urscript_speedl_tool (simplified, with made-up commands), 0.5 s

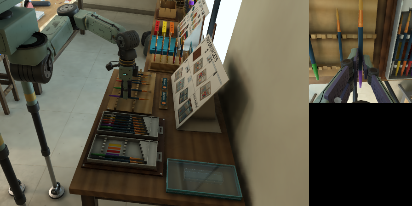R -64 648 888, 0 100 -7, -5 -7 -100, 7. Base. Camera 1517, 6 61 79, 100 -10 0

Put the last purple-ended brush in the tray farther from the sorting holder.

speedl(in_tool([-0.002, 0.245, 0.024, -0.32, 0.00, 0.00]), a=5)
rq_move(254)
set_base([0.000, 0.000, 0.000])
